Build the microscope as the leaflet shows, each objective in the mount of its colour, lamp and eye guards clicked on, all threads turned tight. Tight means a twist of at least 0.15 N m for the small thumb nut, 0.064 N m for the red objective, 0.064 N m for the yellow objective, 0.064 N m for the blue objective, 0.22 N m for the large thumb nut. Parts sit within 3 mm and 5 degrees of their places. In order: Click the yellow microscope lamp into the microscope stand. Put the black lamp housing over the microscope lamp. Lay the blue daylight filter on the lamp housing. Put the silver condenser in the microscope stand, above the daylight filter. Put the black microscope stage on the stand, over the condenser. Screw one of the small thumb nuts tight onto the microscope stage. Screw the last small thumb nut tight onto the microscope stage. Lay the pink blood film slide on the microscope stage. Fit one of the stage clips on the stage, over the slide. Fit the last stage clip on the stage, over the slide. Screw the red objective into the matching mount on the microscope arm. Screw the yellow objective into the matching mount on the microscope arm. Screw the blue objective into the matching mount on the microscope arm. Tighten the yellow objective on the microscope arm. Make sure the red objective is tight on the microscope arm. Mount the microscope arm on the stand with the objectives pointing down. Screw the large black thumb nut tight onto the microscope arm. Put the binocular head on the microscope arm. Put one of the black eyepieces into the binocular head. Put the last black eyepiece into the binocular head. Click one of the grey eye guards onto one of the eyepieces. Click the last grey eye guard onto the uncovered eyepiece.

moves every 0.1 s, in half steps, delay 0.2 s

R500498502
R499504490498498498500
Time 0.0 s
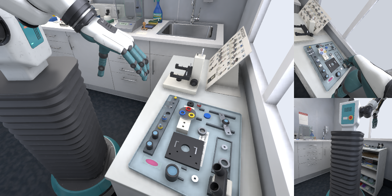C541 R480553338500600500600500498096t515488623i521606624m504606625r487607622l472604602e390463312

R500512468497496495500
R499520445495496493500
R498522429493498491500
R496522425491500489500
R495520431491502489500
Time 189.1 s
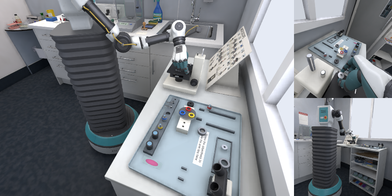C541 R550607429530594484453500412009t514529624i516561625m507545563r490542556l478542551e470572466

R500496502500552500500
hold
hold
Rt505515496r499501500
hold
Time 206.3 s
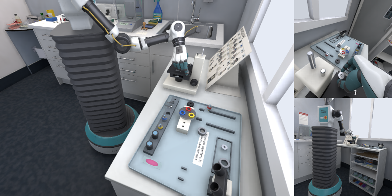C541 R550607428534594498493500400014t514526624i515565625m506545563r490542556l478542551e457582460

R503496496500382498500
R505496497500388498500
R504496499502394500500i500501500m500500502r500499502l500499501
R506496501502402500500m500499502l500499502
R506496503502406500500t501500500m500499504r500499504l501498502
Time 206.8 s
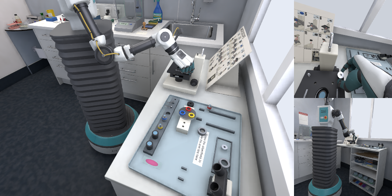C541 R550607428520594526580500441014t514526624i515566625m506545563r490542556l478542551e442582432

R506496501502410498500m500499504r500499504l501498502
R506496501502414500500m500500502r500500502l501499502
R504494501502432500500t500499500i500501500m500500502r500500502l500500503
R502494502502464500500t499499500m500500502
Rr500500502l500500503
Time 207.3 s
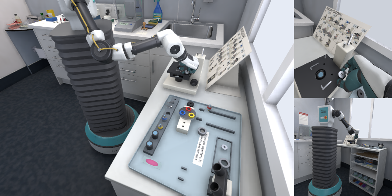C541 R551607428496594533599500512014t515526624i515567625m506544567r490541561l478540554e449570419

Rm500500502r500500502l501499502
Rm500500502l501499503
Rt501504500i500497500m500500505r500499503
R500496502l500500502
R500494502t500504500i499496500
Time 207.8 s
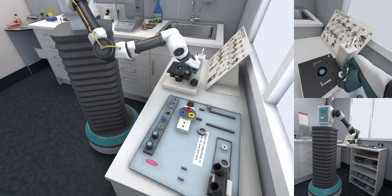C541 R551607428495594534599500516014t515526624i516567625m507543571r490541564l479539559e450570419

Rt500503500i500496500
R498496502500506500500t500499500i500496500
R496496501500536500500i500496500
R494496501500566500500t501506499i501495499
R492496503500584498500t501513497i502490497m500500497r500500498l500500498
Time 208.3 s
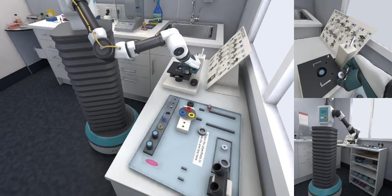C541 R551607428497594534600500507011t515528624i515563626m507543574r490540566l479539560e448571419

R492496503498592498500t502518495i503485494r500500497l501500497
R493496505500596500500t502516495i502485494m500500497
R493496505500602500500t502517495i502483494m500500497r500500497l501501497
R495496505500606500500m500500497r500500497
R495496505498612502500m500500497l500500498
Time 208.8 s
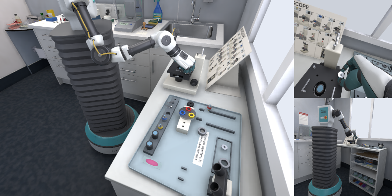C541 R550607428523594526575500434007t515531624i516561625m507544571r491540562l479539556e442583435

R495498507500618502500i503484495m500500497r500500497l500500498
R497498508500622502500
R499496508498618502500i502485495m500500497r499501497l500501498
R501496508498610502500
R501496506500594502500t504518494m500500497l500501498
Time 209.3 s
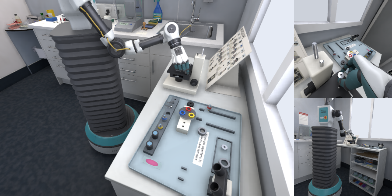C541 R550607429534594495483501401007t514530624i516561625m507544566r491540558l479540553e459580462

R499496504500580502500
R499498504500572502500m500501498r500501499l500501499
R499496504500558502500
R498496502502532500500
Rt505517495r500502499
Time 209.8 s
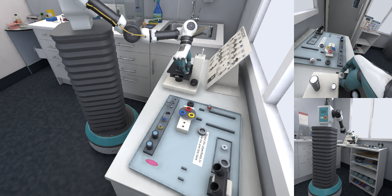C541 R550607429522594473424500435008t513531624i515561625m507545563r490541556l478541551e480562468

hold
hold
Rt502510497i501491497
R496498497500494502500t500501500i500499500r500499500
R496498497500470502500t500498500i500502500
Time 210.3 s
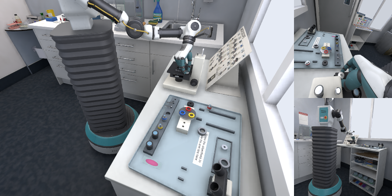C541 R550607429521594473421500439008t514530624i515561625m507545563r490543556l478542551e481560468

R494498497500444500500t500497500i500504500
R492498497500432500500t500496500i500505500
R495498495500420500500
R497496495500404500500
R497498495500390500500
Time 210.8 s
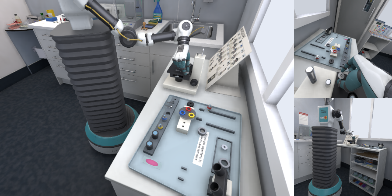C541 R550607428531594485457500410016t514525624i515566626m507545563r490542556l478542551e467575465

R499496494500382500500i500501500m500500501r500500501
R501496494500378498500t500501500m500499503r500499502l500499501
R503496496500382498500
R504496499500388498500m500499505r500499504l500499501
R504496501500396498500r500500503l500500502
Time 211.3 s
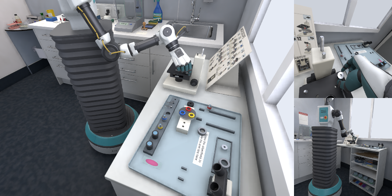C541 R550607428529594518553500415016t514525624i515568626m507544565r490541558l478541552e445585444

R506496501500402500500m500500504r500500503
R506496501500406500500t501500500r500500502
R506496501502408500500m500500502r500500502l501500502
R506496499502412500500r500500502
R504496501502432500500
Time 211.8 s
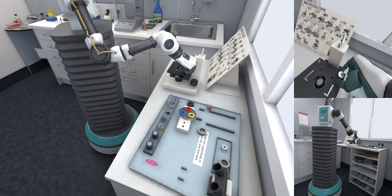C541 R550608428505594533599500486015t515526624i515568626m507543570r490541562l478541554e444575421

R502494500502464500500t499500500l500500501
Rm499500502r500499501l500500502
Rr500500502
Rm500500502
Rt500505500i500494500m500500502r500500502l501499503
